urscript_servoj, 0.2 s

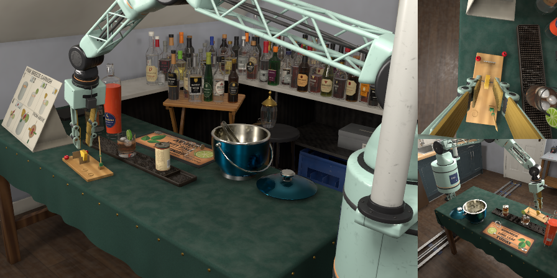R joints -6 71 56 -7 38 19, 1149 99 867, 27 -4 -96, -15 -99 0, 32. Torso joints 236. Base. Camera -292 931 1470, 65 -68 -35, -72 -70 1
servoj([-0.1098, 1.2365, 0.9704, -0.1165, 0.6696, 0.3392])
rq_move(208)
set_torso([0.236])
set_base([0.000, 0.000, 0.0000])

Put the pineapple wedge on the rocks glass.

servoj([-0.1090, 1.2352, 0.9748, -0.1142, 0.6633, 0.3373])
set_base([0.000, 0.000, 0.0002])
